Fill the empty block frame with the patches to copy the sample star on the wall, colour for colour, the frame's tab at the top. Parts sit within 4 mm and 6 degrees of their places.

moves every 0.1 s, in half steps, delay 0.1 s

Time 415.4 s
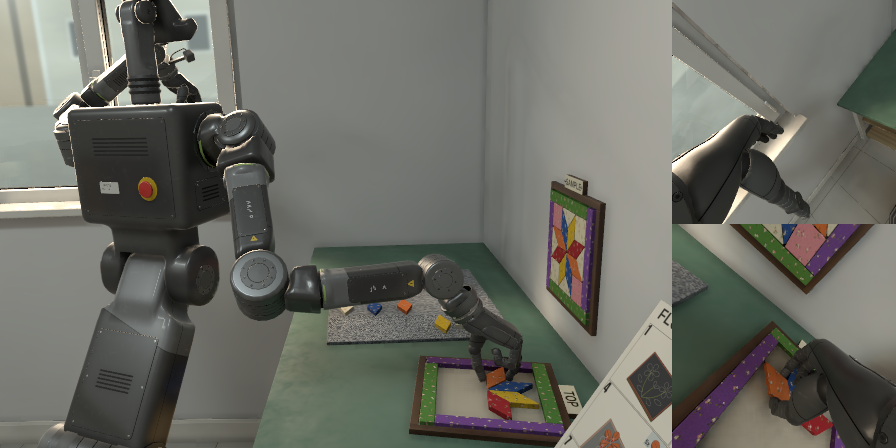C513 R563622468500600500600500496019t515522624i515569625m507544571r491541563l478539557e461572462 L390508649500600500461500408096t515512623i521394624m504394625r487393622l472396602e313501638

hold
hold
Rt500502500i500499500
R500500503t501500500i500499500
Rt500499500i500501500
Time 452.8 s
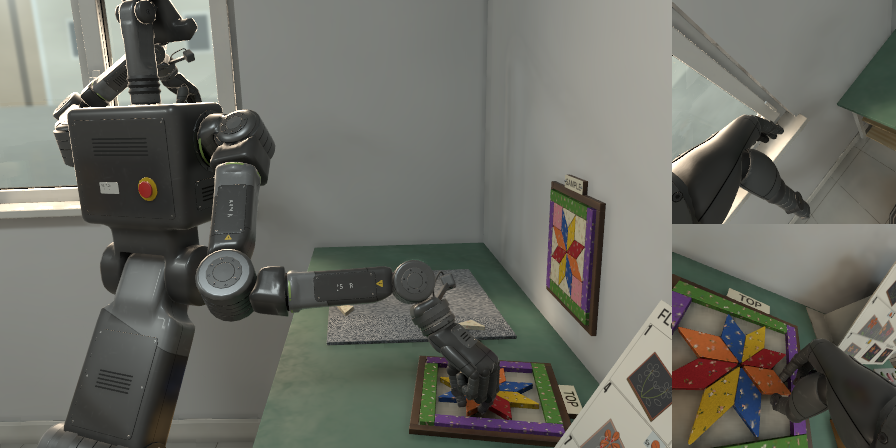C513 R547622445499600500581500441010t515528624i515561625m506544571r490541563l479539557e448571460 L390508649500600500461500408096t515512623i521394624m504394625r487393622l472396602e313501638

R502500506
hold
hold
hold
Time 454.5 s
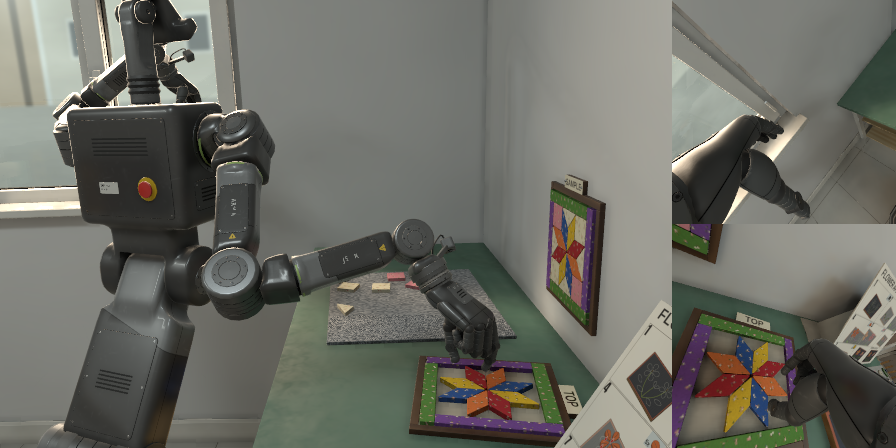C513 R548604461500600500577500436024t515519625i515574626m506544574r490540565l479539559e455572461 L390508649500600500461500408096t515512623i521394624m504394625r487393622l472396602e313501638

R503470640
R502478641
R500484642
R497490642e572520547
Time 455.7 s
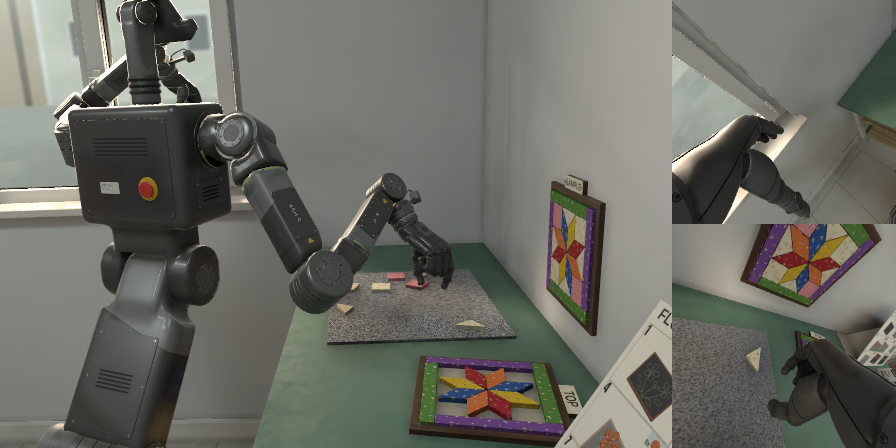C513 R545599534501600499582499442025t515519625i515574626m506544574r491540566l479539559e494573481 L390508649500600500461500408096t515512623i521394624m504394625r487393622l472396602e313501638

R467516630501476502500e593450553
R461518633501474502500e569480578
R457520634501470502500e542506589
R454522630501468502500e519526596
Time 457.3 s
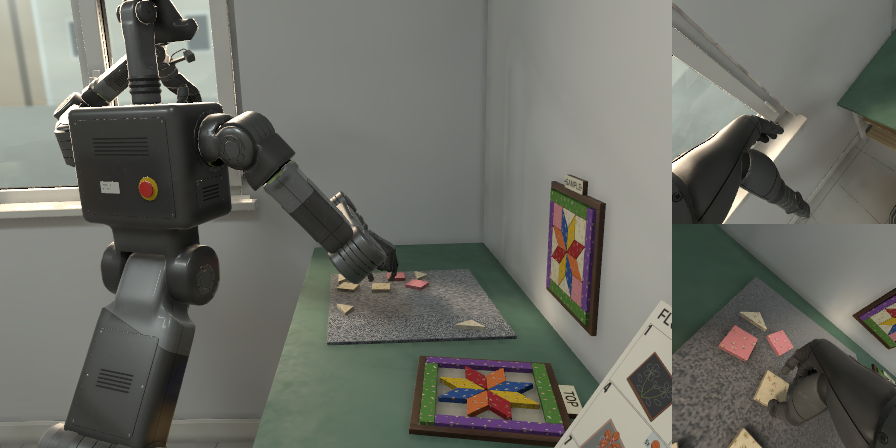C513 R522617594501600500599499489025t515519625i515574626m506544574r491540566l479539559e504578519 L390509649500600500461500408096t515512623i521394624m504394625r487393622l472396602e313501638

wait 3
R500498497
R499498496
hold
hold
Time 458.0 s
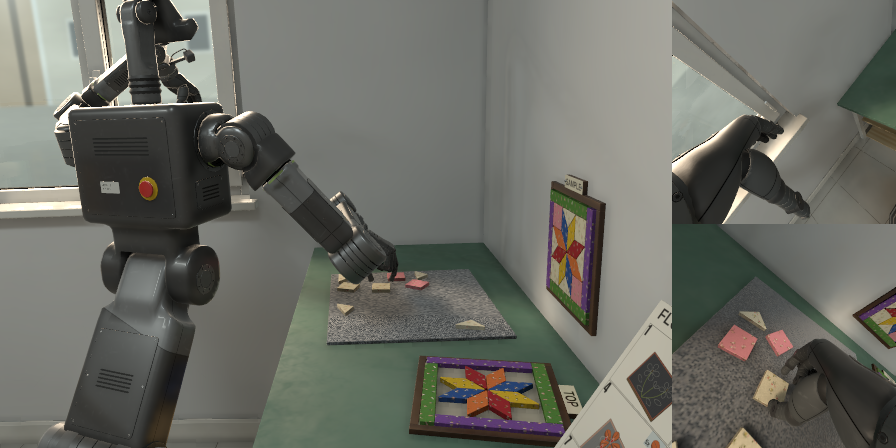C513 R522617594501600500599499489025t515519625i515574626m506544574r491540566l479539559e504578518 L390509649500600500461500408096t515512623i521394624m504394625r487393622l472396602e313501638

hold
R500504497t500497500i500503500
R500510497t500492500i500509500
R500516497t500491500i500509500
R499520498
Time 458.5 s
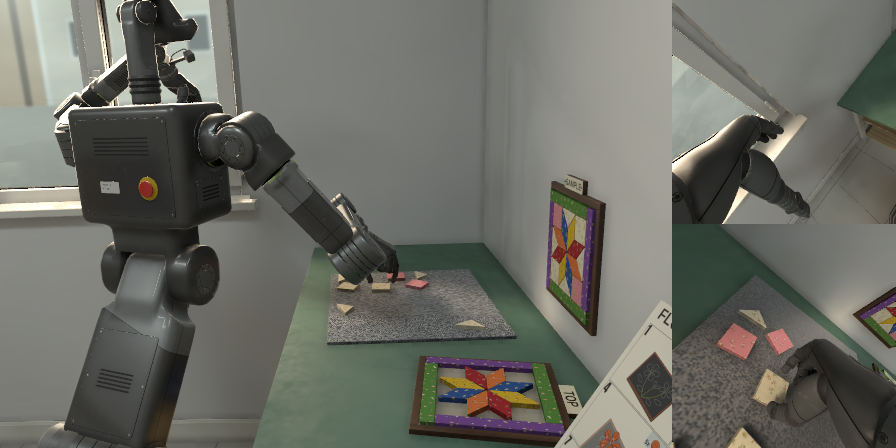C513 R522618593501600500599499489032t515515625i515580626m506544574r491540566l479539559e504578518 L390509649500600500461500408096t515512623i521394624m504394625r487393622l472396602e313501638

R497518500
R500512500
R500504500
hold
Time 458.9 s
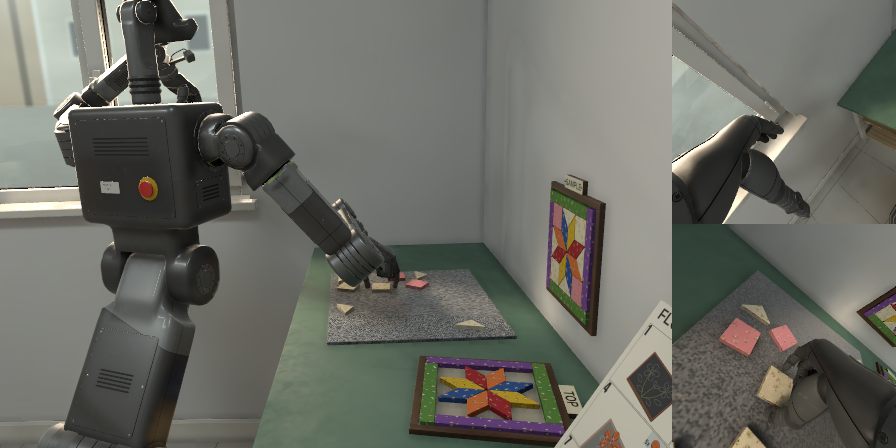C513 R522622593501600499599499489038t515510625i515583626m506544574r491540566l479539559e502579517 L390509649500600500461500408096t515512623i521394624m504394625r487393622l472396602e313501638

hold
R500498500
hold
Rt500506500i500495500
hold
Rt500506500
Rt500504500i500495500
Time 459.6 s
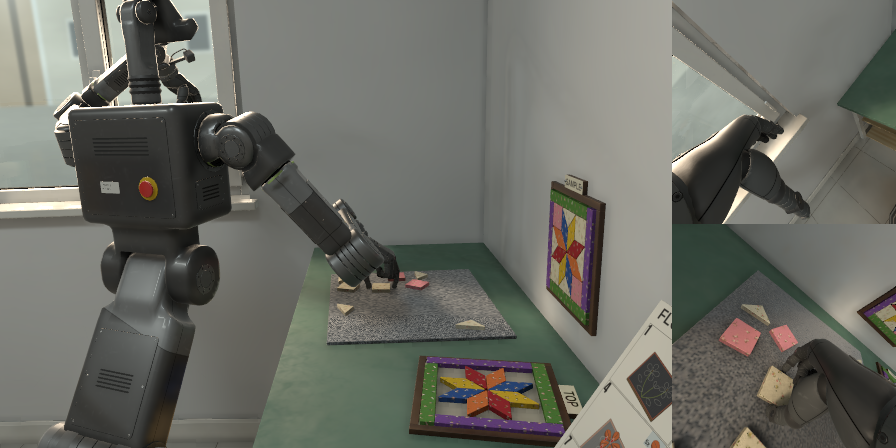C513 R522622593501600500599499489033t515514625i515580626m506544574r491540566l479539559e502579517 L390509649500600500461500408096t515512623i521394624m504394625r487393622l472396602e313501638

Rt500504500i500495500
Rt500500499i500499500
Rt500502499i500498499m500500499r500500499l500500499
Rm500500498r500501498
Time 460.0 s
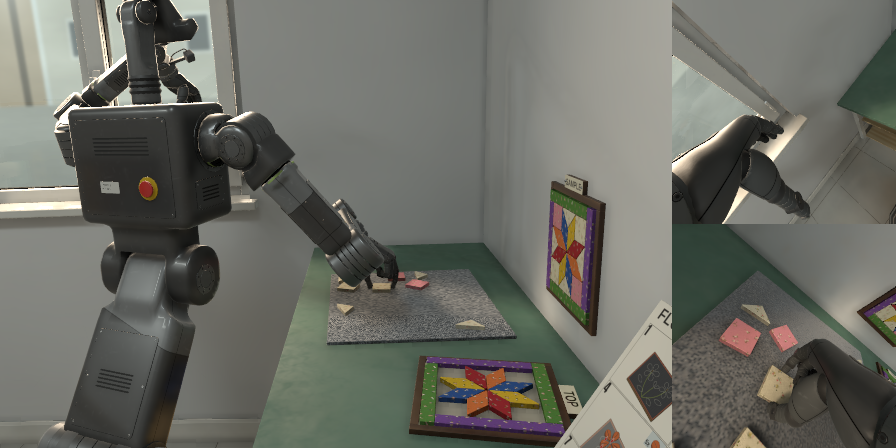C513 R522622593501600500599499489030t515516624i515578626m506544574r491540566l479539559e502579517 L390509649500600500461500408096t515512623i521394624m504394625r487393622l472396602e313501638

Rt500504500i500496500m500500497l500500498
Rr499501498
R500494500
R500486500m500500499
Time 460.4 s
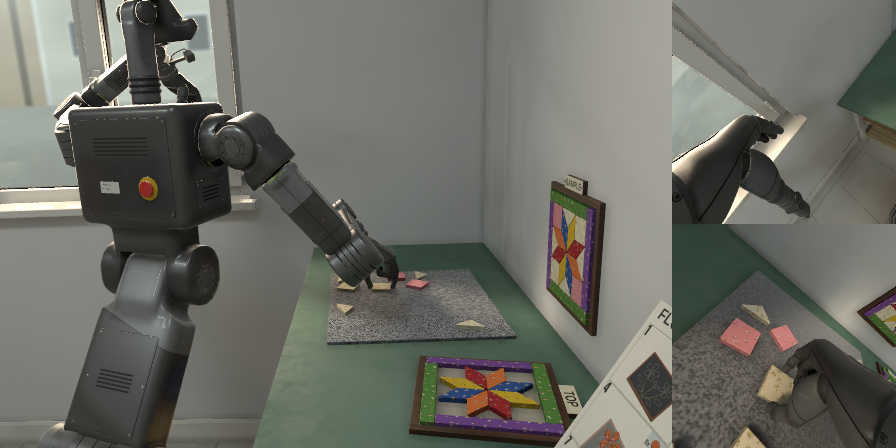C513 R522622593501600500599499489029t515516624i515577626m506544571r490541563l478539557e502579517 L390509649500600500461500408096t515512623i521394624m504394625r487393622l472396602e313501638

R504476489
R509466470501500502500
R518464436e528468436
R529468396501502502500e532448397
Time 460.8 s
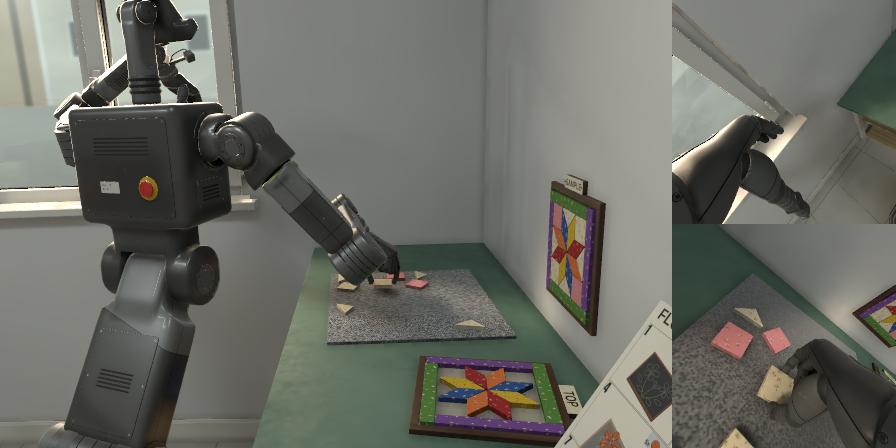C513 R523617590500600500599500489029t515516624i515577626m507544570r490541563l478539557e504578515 L390509649500600500461500408096t515512623i521394624m504394625r487393622l472396602e313501638

R537476374501502502500e530430372
R538480370501502502500e526410368
R537484374501502502500e522394376
R533488382501502502500e494416386
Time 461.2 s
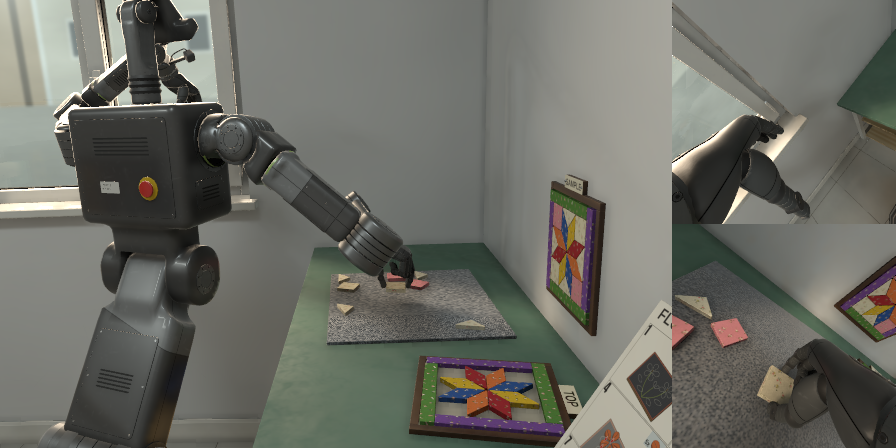C513 R530613567499600502599501488029t515516624i515577626m507544570r490541563l478539557e509565493 L390508649500600500461500408096t515512623i521394624m504394625r487393622l472396602e313501638

R531490389501502502500e448466390
R533492382500504503500e406504391
R539492367501504502500e390496391
R544492358500504500500e379498403
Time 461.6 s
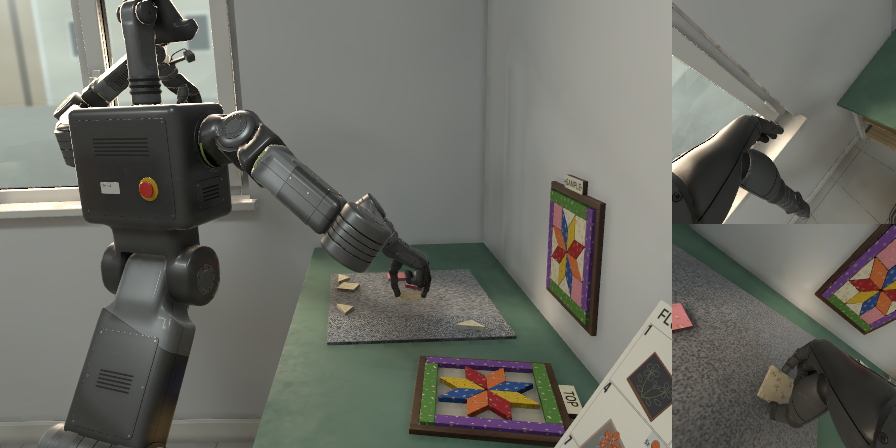C513 R537611545497600503599503486029t515516624i515577626m507544570r490541563l478539557e502556471 L390508649500600500461500408096t515512623i521394624m504394625r487393622l472396602e313501638

R544492355500504500500e365520427
R542494359500504500500e361546459
R542496359502504499500e371554484
R542498362502504499500e394552504
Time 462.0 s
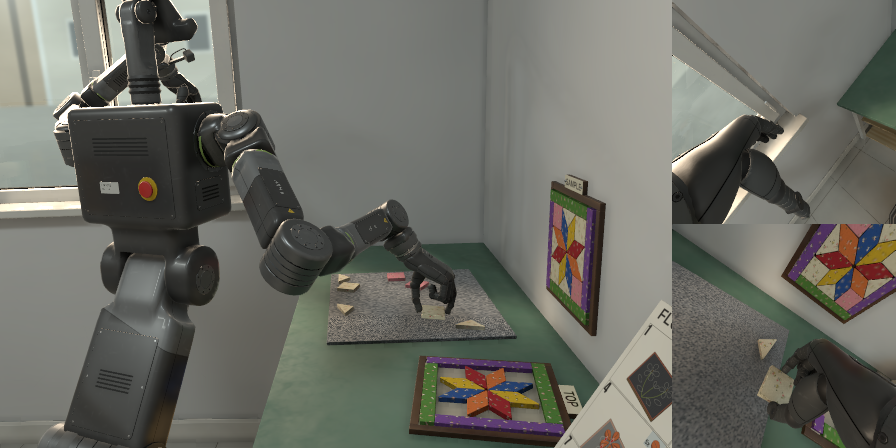C513 R546610513496600505599504484029t515516624i515577626m507544570r490541563l478539557e471561456 L390508649500600500461500408096t515512623i521394624m504394625r487393622l472396602e313501638

R542500362e422542512
R539502362501502502500e451518504
R541504361501502502500e473508502
R542504359501504502500e492498496
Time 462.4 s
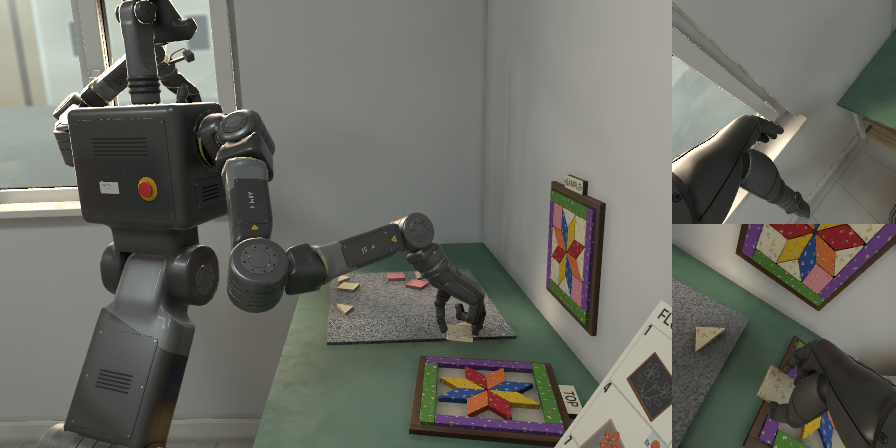C513 R553610489496600506598505482029t515516624i515577626m507544570r490541563l478539557e461566457 L390508649500600500461500408096t515512623i521394624m504394625r487393622l472396602e313501638

R542506362e506488492
R541508363500502500500e519494498
R541512363500502500500e530494502
R538514379501504502500e537490501
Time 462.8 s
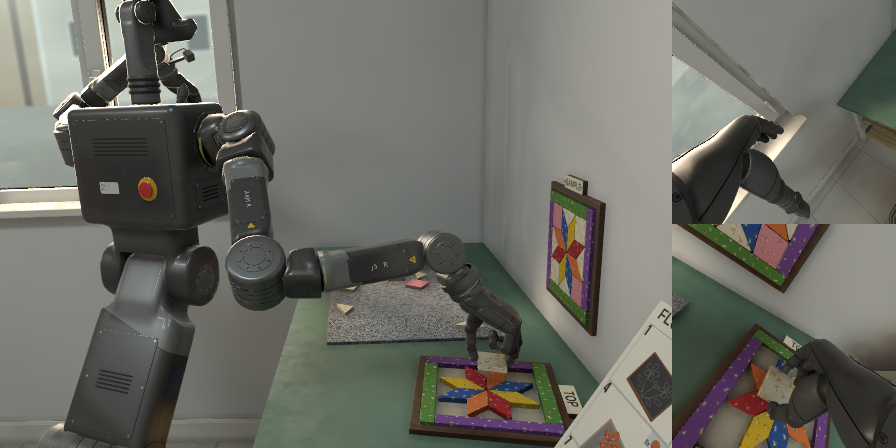C513 R561612462495600508598507481029t515516624i515577626m507544570r490541563l478539557e461565456 L390508649500600500461500408096t515512623i521394624m504394625r487393622l472396602e313501638

R531516402
R521516428
R513516450
R510514471
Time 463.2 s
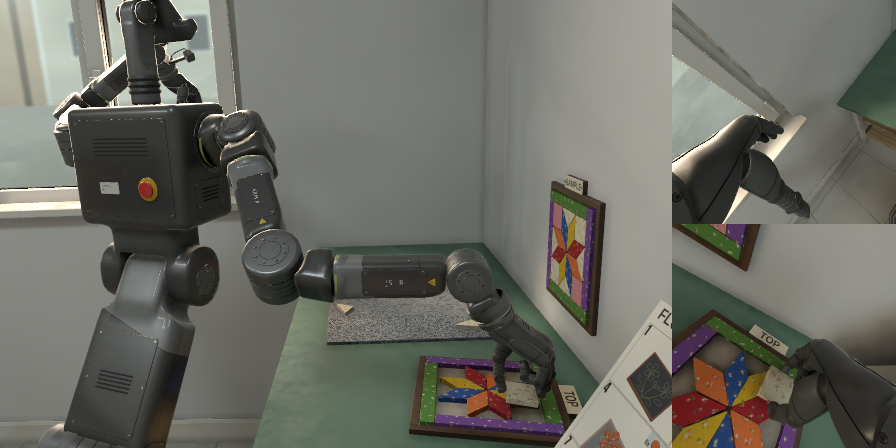C513 R567616443494599509597508479029t515516624i515577626m507544570r490541563l478539557e469562456 L390508649500600500461500408096t515512623i521394624m504394625r487393622l472396602e313501638

R506512485
R502508496
hold
hold
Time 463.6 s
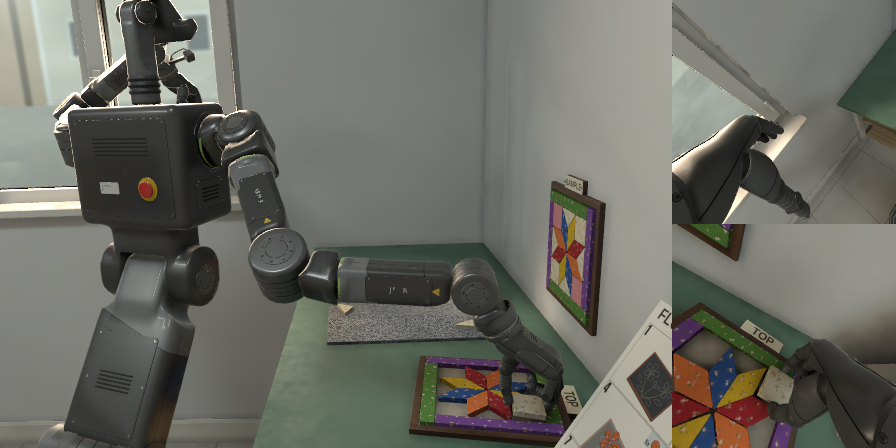C513 R568618440494599508598507479029t515516624i515577626m507544570r490541563l478539557e471562456 L390508649500600500461500408096t515512623i521394624m504394625r487393622l472396602e313501638

hold
hold
R500496503
R499496506
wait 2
R498496504
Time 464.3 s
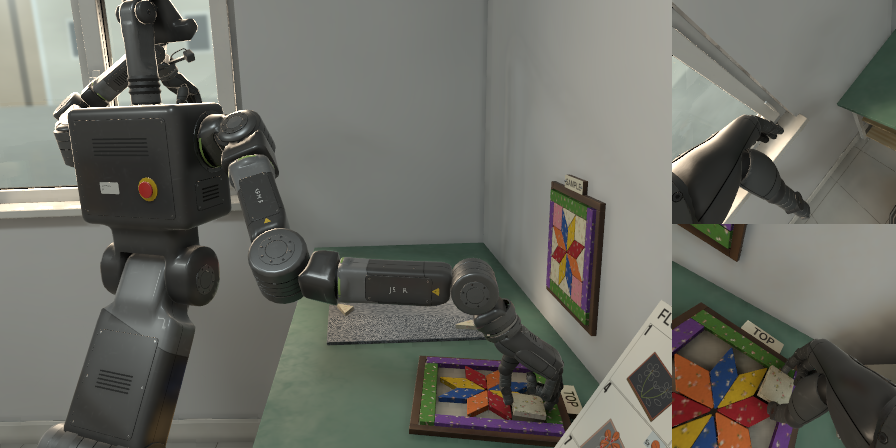C513 R568618440494600508598507479029t515516624i515577626m507544570r490541563l478539557e471562456 L390508649500600500461500408096t515512623i521394624m504394625r487393622l472396602e313501638

hold
hold
R498498501500502500500
R498500501499504498500
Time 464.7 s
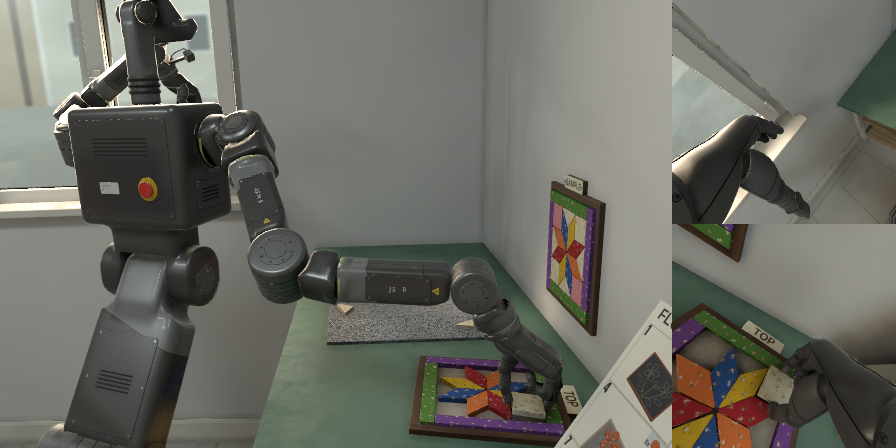C513 R568618441494600508598507479029t515516624i515577626m507544570r490541563l478539557e471562456 L390508649500600500461500408096t515512623i521394624m504394625r487393622l472396602e313501638

R498504501
R498506501500502500500
R500504500
hold
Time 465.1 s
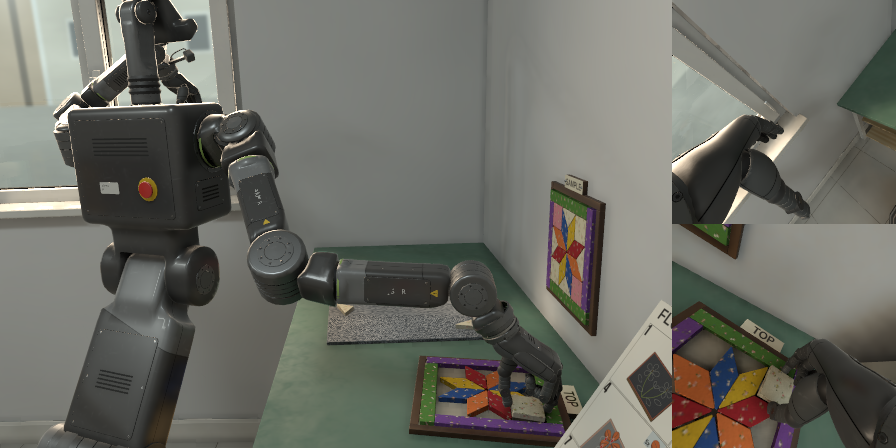C513 R568619440495600508597507477029t515516624i515577626m507544570r490541563l478539557e470563457 L390508649500600500461500408096t515512623i521394624m504394625r487393622l472396602e313501638

R501498502496500495500
R498500504492500494500
R497500505488500492500
R495500507486500493500
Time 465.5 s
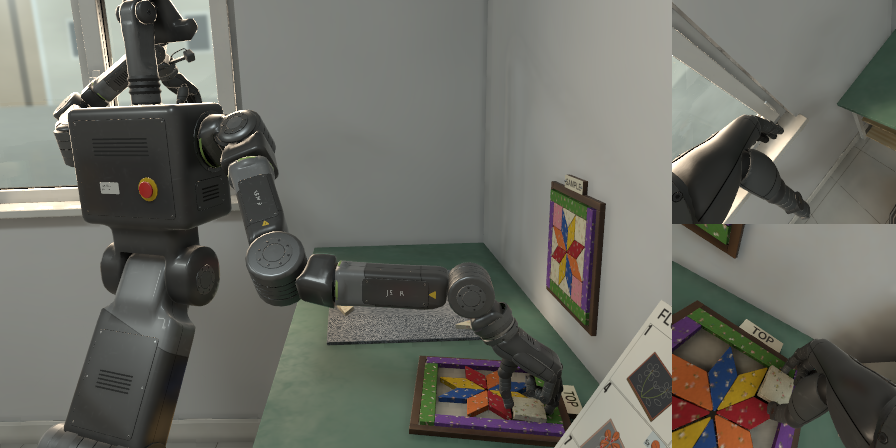C513 R568620440498600504597503477029t515516624i515577626m507544570r490541563l478539557e469564457 L390508649500600500461500408096t515512623i521394624m504394625r487393622l472396602e313501638

R499498506491500495500
R498498504
hold
hold
hold
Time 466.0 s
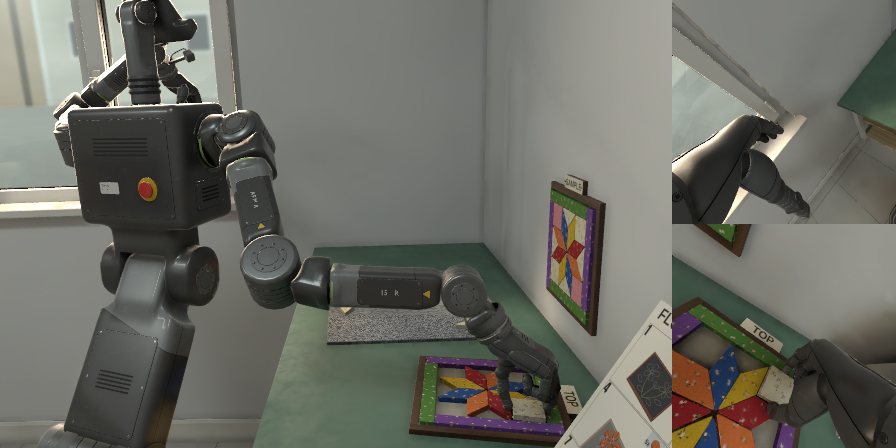C513 R568620440500600500597500477029t515516624i515577626m507544570r490541563l478539557e467565457 L390508649500600500461500408096t515512623i521394624m504394625r487393622l472396602e313501638

R500498503t500501500i500498500
Rt500499500i500499500
Ri500501500
Rt500499500i500502500
R498494501t500498500i500503500
R500486503t500497500i500504500
R499466506t500492500i500509500m500500501r500500501l500500501
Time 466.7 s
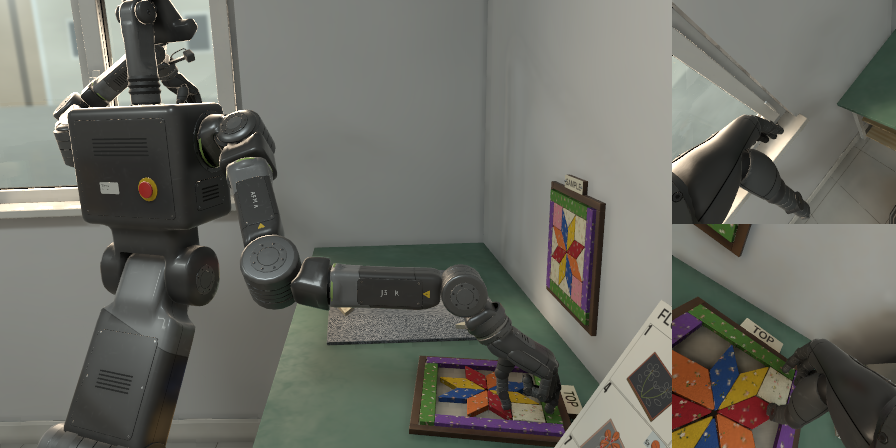C513 R568620440500600500597500477033t515514625i515579626m507544570r490541563l478539557e467565457 L390508649500600500461500408096t515512623i521394624m504394625r487393622l472396602e313501638

R500446513m500500503r500500502
R503424542l500500502
R504416577500498500500r500500502l501500501
R506422611500496500500m500500501l501500501
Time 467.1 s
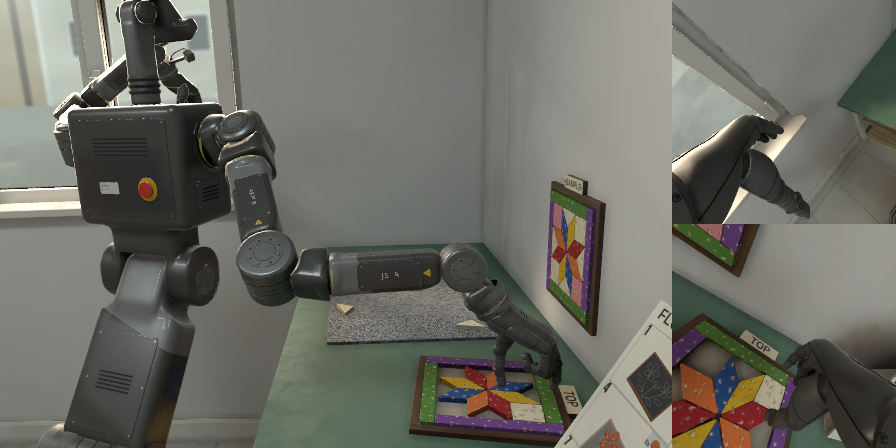C513 R568609445500600500597500477044t515507625i515587626m506544573r490541565l478539559e466563455 L390508649500600500461500408096t515512623i521394624m504394625r487393622l472396602e313501638

R503442624500496500500r500499501
R501458634500496500500
R498468636500496500500
R495474639500494500500
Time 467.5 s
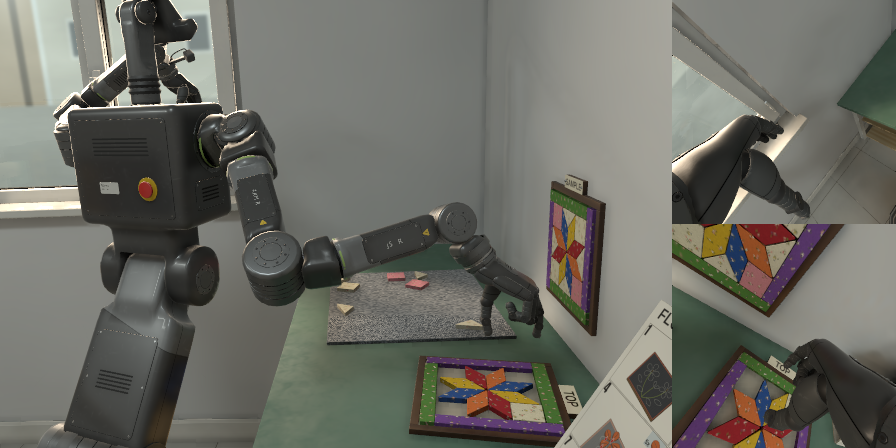C513 R569599469501600500598499479044t515506624i515588626m506544574r490540566l479539559e468563456 L390508649500600500461500408096t515512623i521394624m504394625r487393622l472396602e313501638

R490482640
R485488639501496502500e540510527
R483490640501496502500e547510529
R479492639500494500500e548510533
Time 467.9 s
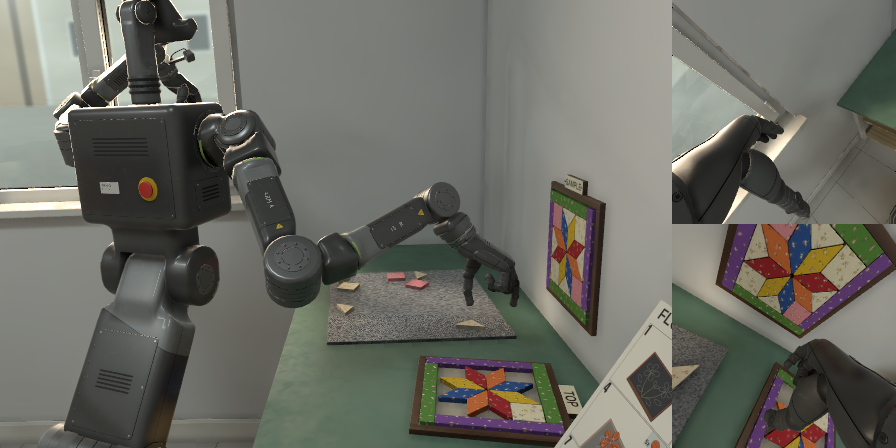C513 R567596496501600500598499482044t515506625i515588626m506544574r490540566l479539559e475567461 L390508649500600500461500408096t515512623i521394624m504394625r487393622l472396602e313501638

R476496638500494500500e551514541
R474498638e555512545
R471502638501496502500e560510551
R468506638501494502500
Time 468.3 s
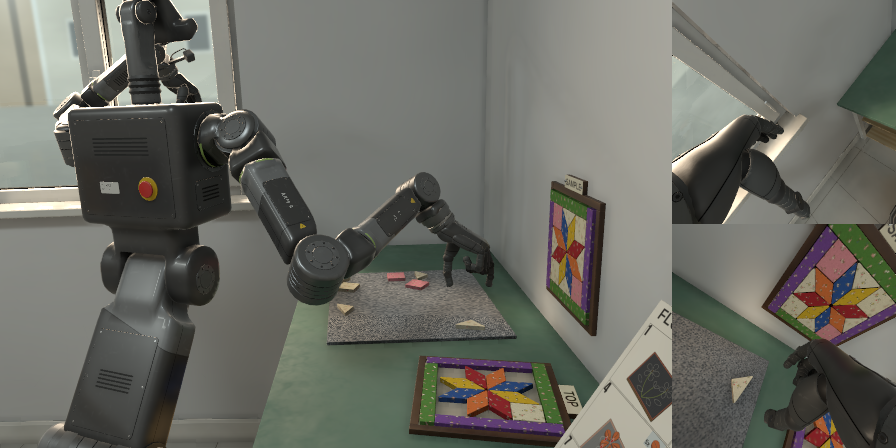C513 R562595522501600500599499485044t515506625i515588626m506544574r490540566l479539559e485569468 L390508649500600500461500408096t515512623i521394624m504394625r487393622l472396602e313501638

R465506637500494500500
R464508636500494500500
R461510633
R461514633501496502500
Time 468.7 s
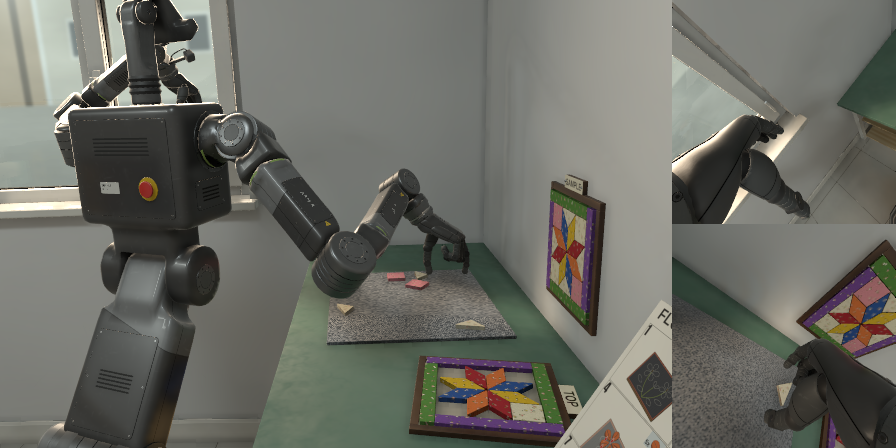C513 R556597548501600500599499489044t515506625i515588626m506544574r490540566l479539559e496571481 L390508649500600500461500408096t515512623i521394624m504394625r487393622l472396602e313501638

R460516631500494500500
R458518632500494500500
R456522632500494500500
R457524631501494502500
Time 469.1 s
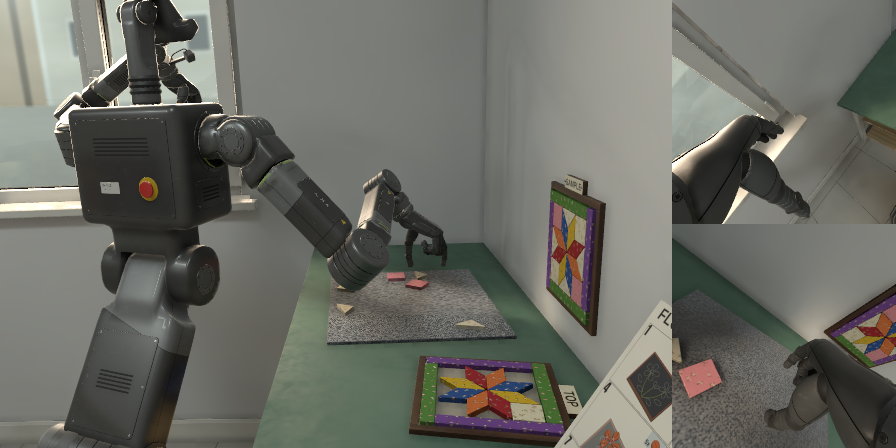C513 R548601574501600499600499491044t515506625i515588626m506544574r490540566l479539559e504575500 L390508649500600500461500408096t515512623i521394624m504394625r487393622l472396602e313501638

R456528629501494502500
R456532626501494502500
R457538621500494500500e478512603
R464538604502494499500
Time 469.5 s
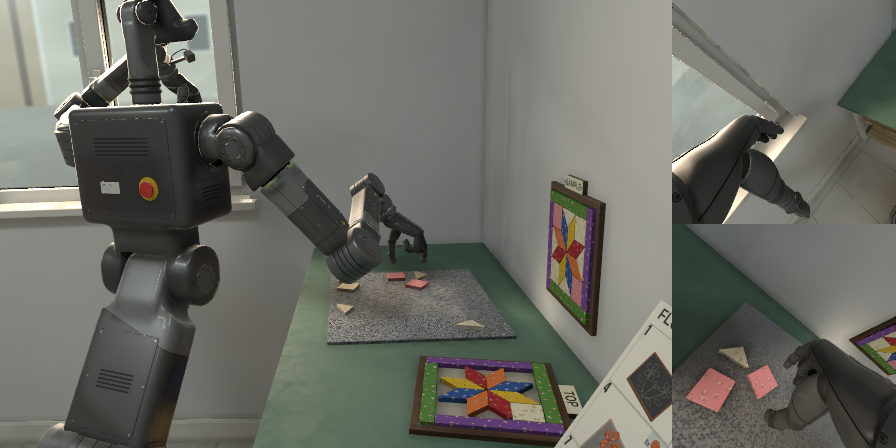C513 R540607599500600499600500495044t515506625i515588626m506544574r490540566l479539559e502580522 L390509649500600500461500408096t515512623i521394624m504394625r487393622l472396602e313501638

R472538580
R482536554
R488530533
R493522516
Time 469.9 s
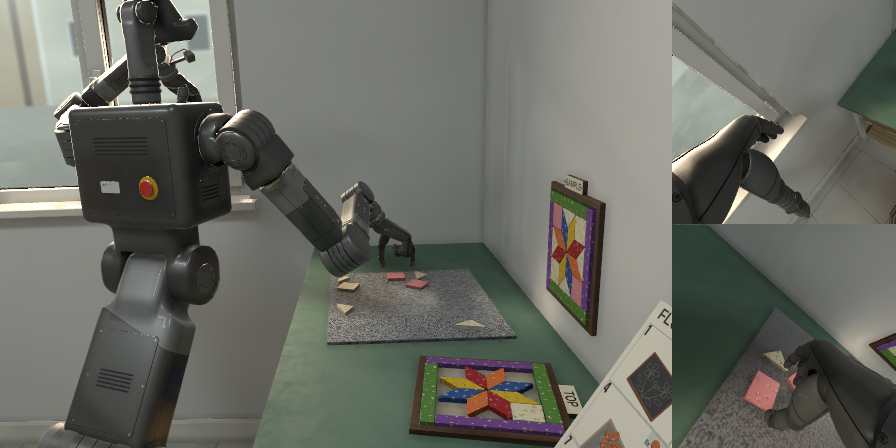C513 R535614614501600499600499497044t515506625i515588626m506544574r490540566l479539559e498581537 L390509650500600500461500408096t515512623i521394624m504394625r487393622l472396602e313501638

R495516507500498500500
hold
R499502498
hold
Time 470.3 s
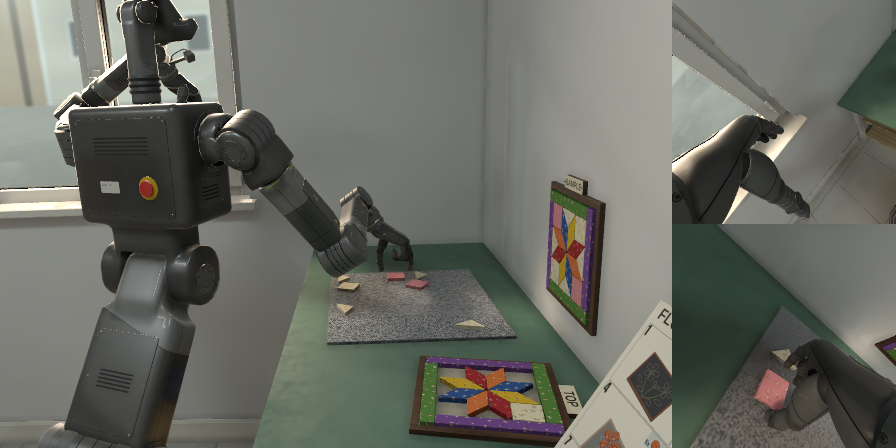C513 R534617615500600499600499498044t515506625i515588626m506544574r490540566l479539559e496581539 L390509649500600500461500408096t515512623i521394624m504394625r487393622l472396602e313501638

hold
hold
R500498497
R501498494
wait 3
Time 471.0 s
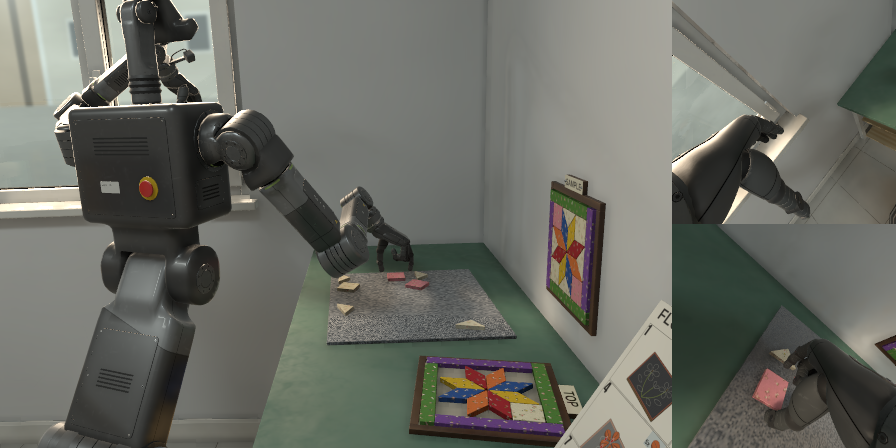C513 R534617615500600499600500498044t515506625i515588626m506544574r490540566l479539559e496582538 L390509649500600500461500408096t515512623i521394624m504394625r487393622l472396602e313501638

R502508499503500500500t500501500
R502516499t500504500i500497500
R499522498
R499520498t500504500
Rt500504500i500497500
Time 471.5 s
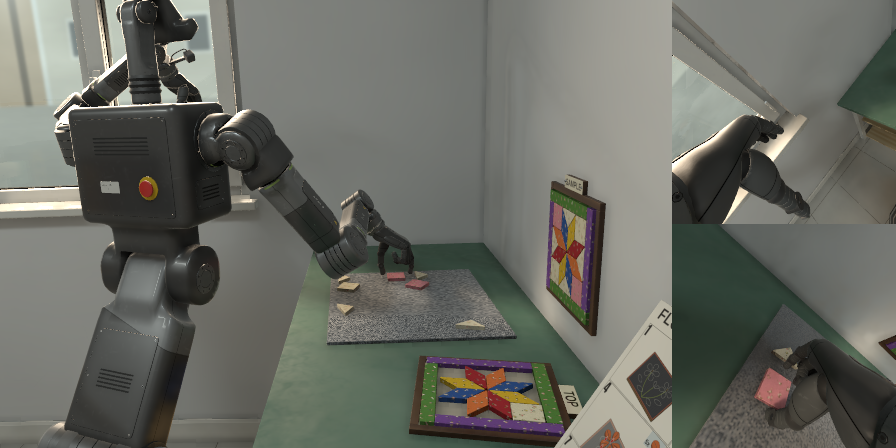C513 R535620615500600500600500498040t515509625i515585626m506544574r490540566l479539559e496582537 L390509649500600500461500408096t515512623i521394624m504394625r487393622l472396602e313501638

R499504498
Rt500503500i500497500
Rt500503500i500497500
Rt500503500i500496500
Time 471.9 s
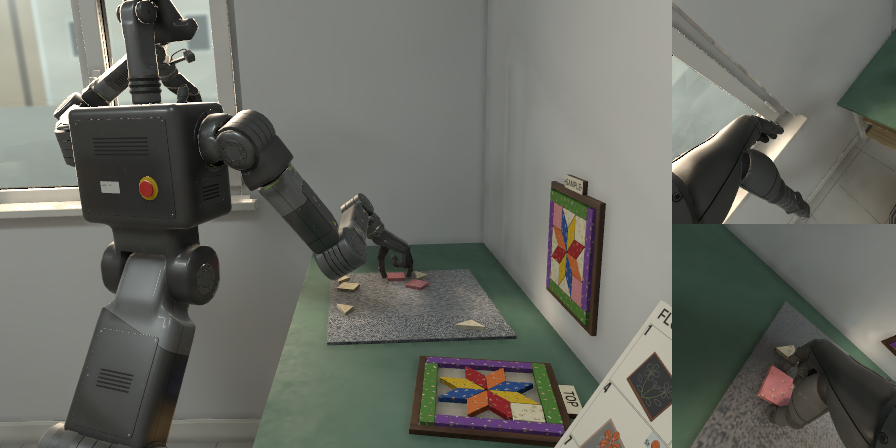C513 R534622615500600500600500498035t515513624i515583626m506544574r490540566l479539559e495583537 L390509649500600500461500408096t515512623i521394624m504394625r487393622l472396602e313501638

Rt500503500i500496500
Rt500504500i500495500
Ri500494500
Rt501500500i500498500
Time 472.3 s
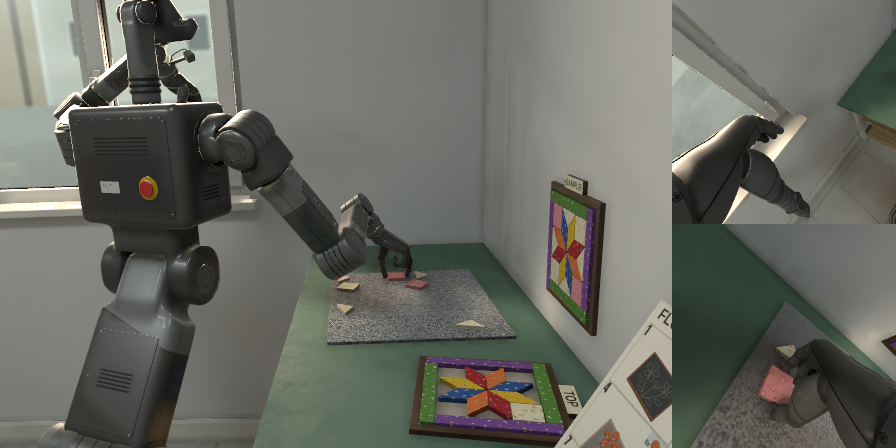C513 R534622615500600500600500498030t514516625i515578626m506544574r490540566l479539559e495583537 L390509649500600500461500408096t515512623i521394624m504394625r487393622l472396602e313501638

R502496499t501502499i501497499m500500499r500500499l500500499
R502490499m500500498r500501498l500500498
R502480496t500505499i501496499m500500497
R503470482i500496500r500500498
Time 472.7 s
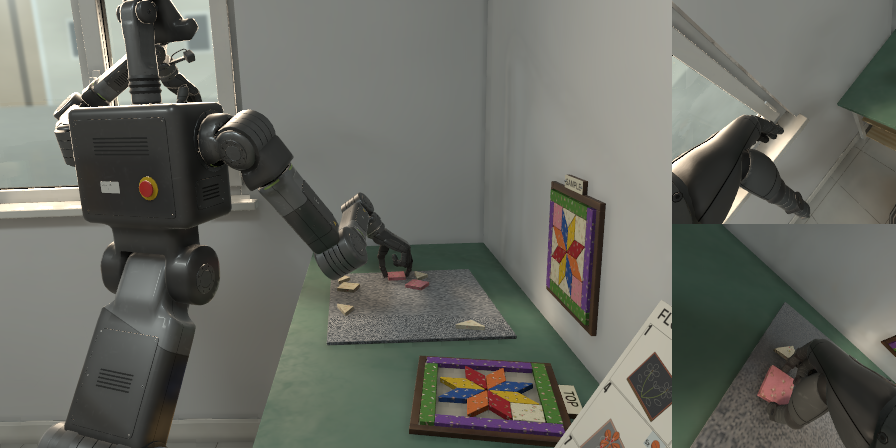C513 R535621615500600500600500498030t515516624i515577625m507544572r490541564l478539558e495582537 L390509649500600500461500408096t515512623i521394624m504394625r487393622l472396602e313501638

R508464460500502500500
R521466421498504501500
R531470389e529490403
R536476370498504504500e530484382
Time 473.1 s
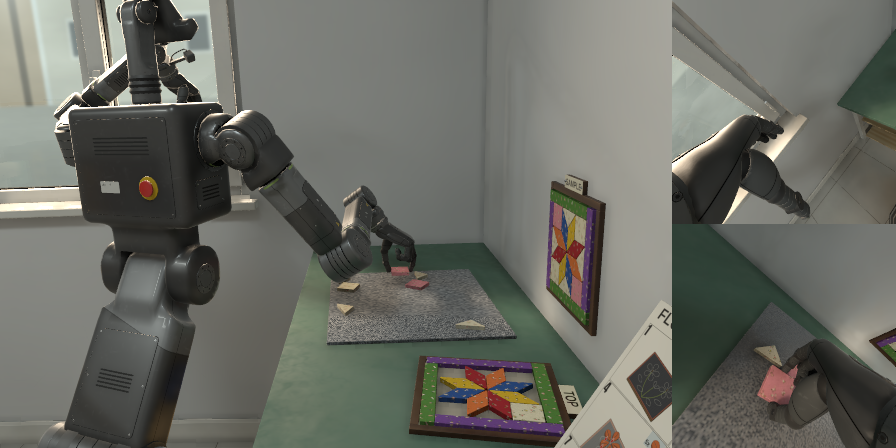C513 R538614602500600500600500496029t515516624i515577626m507544571r490540563l478539557e499582526 L390509650500600500461500408096t515512623i521394624m504394625r487393622l472396602e313501638

R537480366498506504500e522478379
R536484364e512474379
R536488367498506501500e503468381
R534490368497506503500
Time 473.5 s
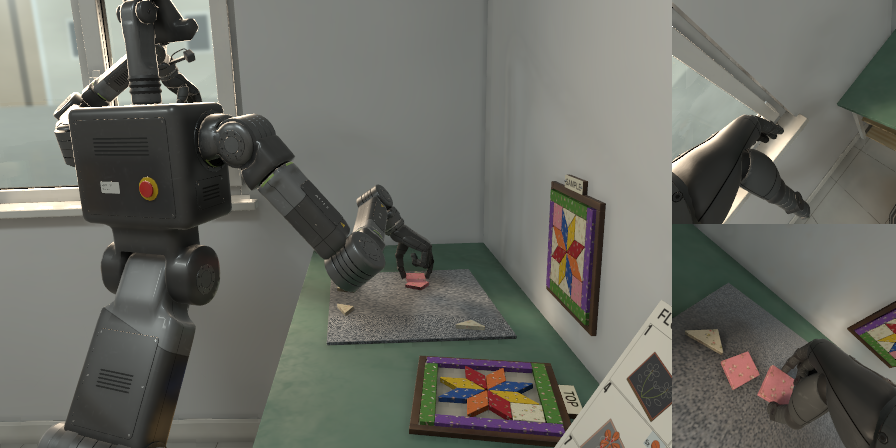C513 R544612579498600499600502493029t515516624i515577626m507544571r490540563l478539557e502578508 L390508649500600500461500408096t515512623i521394624m504394625r487393622l472396602e313501638

R536490367497506503500
R536492367497506503500
R536494367
R537496369497506500500
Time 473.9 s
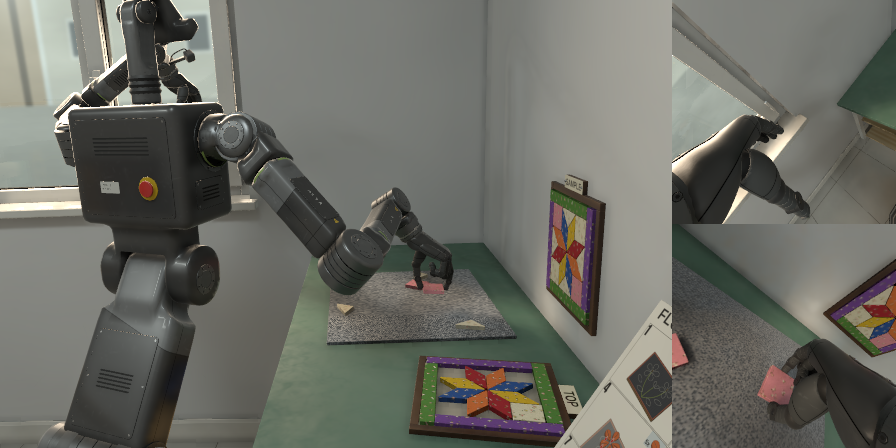C513 R552610553496600498599503489029t515516624i515577626m507544571r490540563l478539557e499571486 L390508649500600500461500408096t515512623i521394624m504394625r487393622l472396602e313501638

R536498367496506501500
R537498369497506503500
R536500367497506503500e454472437
R536502367498506501500e454472444
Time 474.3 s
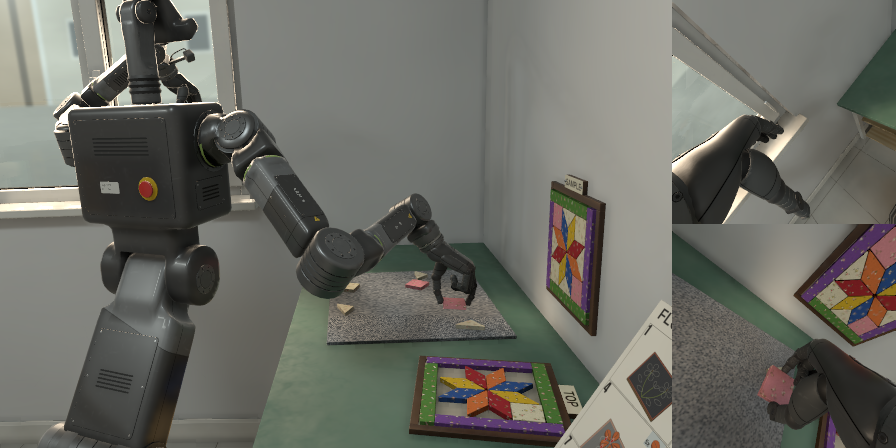C513 R560610524495600497599505486029t515516624i515577626m507544571r490540563l478539557e488565467 L390508649500600500461500408096t515512623i521394624m504394625r487393622l472396602e313501638

R534502368498506501500e459474453
R536504370498506501500e463478461
R537506369496506501500e471478467
R536510370496506501500e475488479
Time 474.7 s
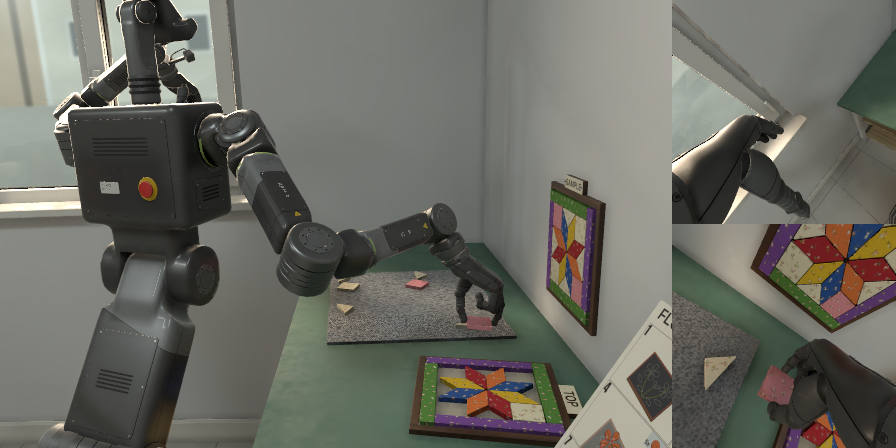C513 R566611501493600497598506482029t515516624i515577626m507544571r490540563l478539557e482561460 L390508649500600500461500408096t515512623i521394624m504394625r487393622l472396602e313501638

R535512373e478506495
R529516391498504501500
R523518414498504501500
R516516440
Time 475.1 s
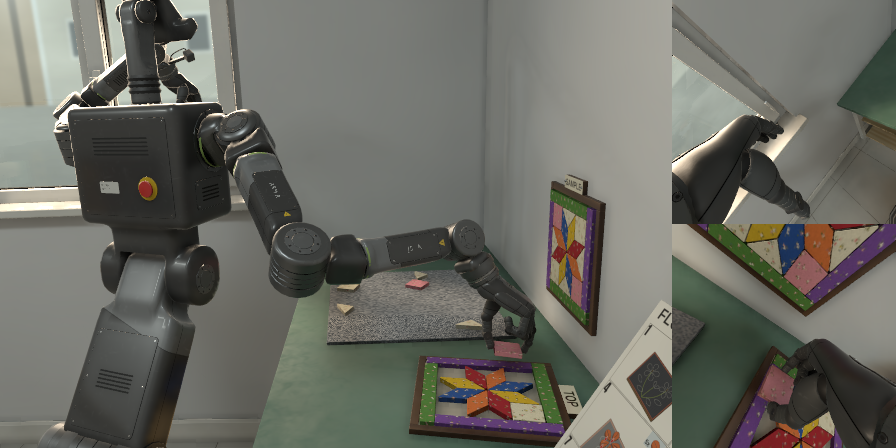C513 R572614478492600496598507479029t515516624i515577626m507544571r490540563l478539557e478561458 L390508649500600500461500408096t515512623i521394624m504394625r487393622l472396602e313501638

R511516460
R505514478499502498500
R502512490
R500506497
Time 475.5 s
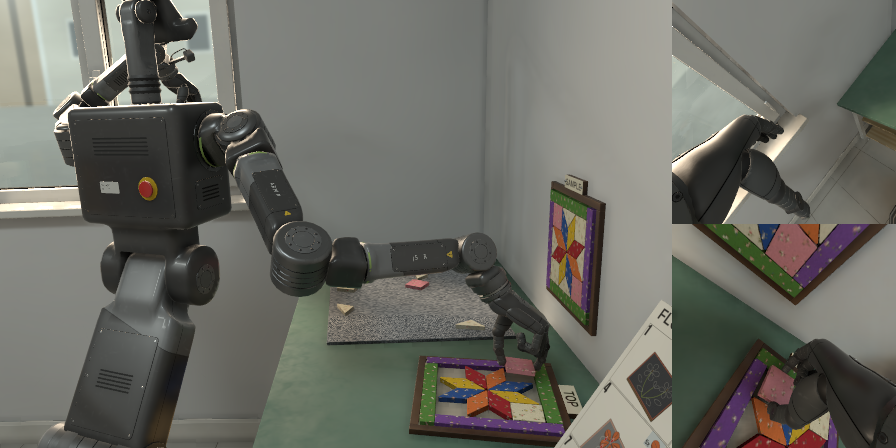C513 R574618470492600495597507478029t515516624i515577626m507544571r490540563l478539557e478560458 L390508649500600500461500408096t515512623i521394624m504394625r487393622l472396602e313501638

hold
hold
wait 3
R498498507
hold
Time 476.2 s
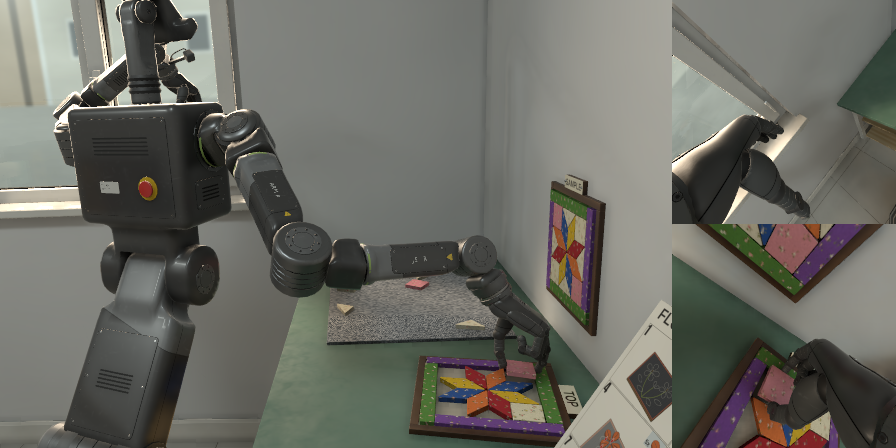C513 R575618469492600495597507478029t515516624i515577626m507544571r490540563l478539557e478560458 L390508649500600500461500408096t515512623i521394624m504394625r487393622l472396602e313501638

hold
R500496503
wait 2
R500498503498500501500
R500500503
R500504503498502501500
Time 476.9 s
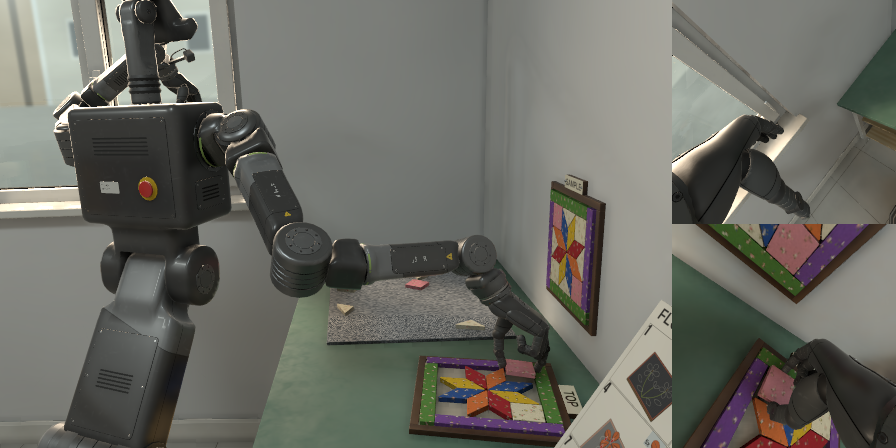C513 R575618470492600495597507478029t515516624i515577626m507544571r490540563l478539557e479561458 L390508649500600500461500408096t515512623i521394624m504394625r487393622l472396602e313501638

R500508503
hold
R501500504
R500498503502500496500
